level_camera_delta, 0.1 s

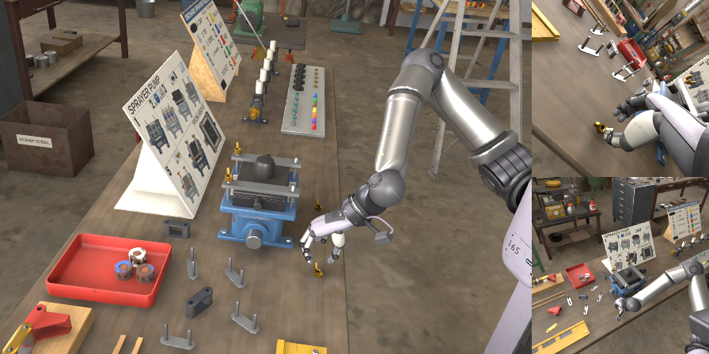R 164 630 730, 0 100 0, -99 0 10, 27, tips 13 19 104, 20 59 105, 5 59 105, -8 34 55. Base. Camera 677, 4 52 85, 100 -8 0

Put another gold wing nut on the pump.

R499518500501493500499t500500500i500500500m500500500r500500500 B500500500
